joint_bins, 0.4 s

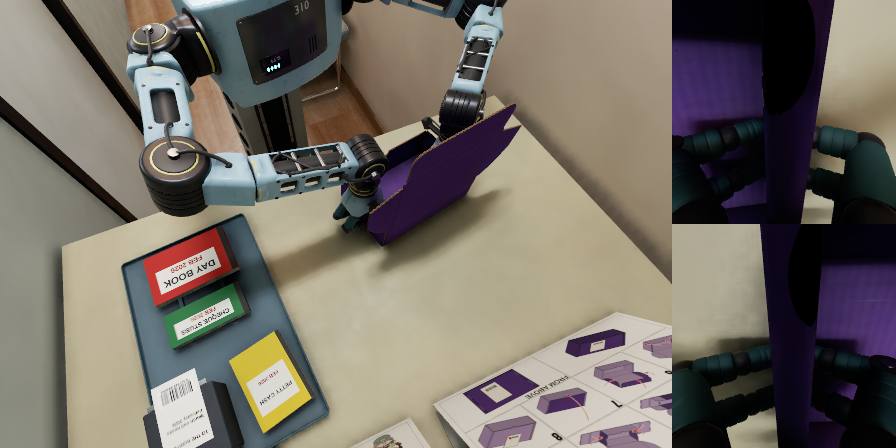R joints 90 25 -105 101 87 -75 -9, 428 -49 5, 0 0 -100, 9 100 0, 6, tips 19 -10 105, 19 13 110, -19 13 110, -19 -7 105. L joints 73 49 -87 108 72 -91 -33, 445 209 -1, 1 13 -99, 5 99 13, 5, tips 19 1 107, 19 -20 108, -19 -21 108, -19 1 105. Torso joints 641. Base. Camera 716 -313 706, -40 26 -88, 60 80 -3

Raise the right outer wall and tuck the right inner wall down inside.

128 109 122 112 128 111 132 34 128 124 131 128 136 131 128 136 132 128 123 133 128 128 128 127 128 128 128 0 128 128 128 128 128 128 128 128 128 128 128 128 128 128 128 128
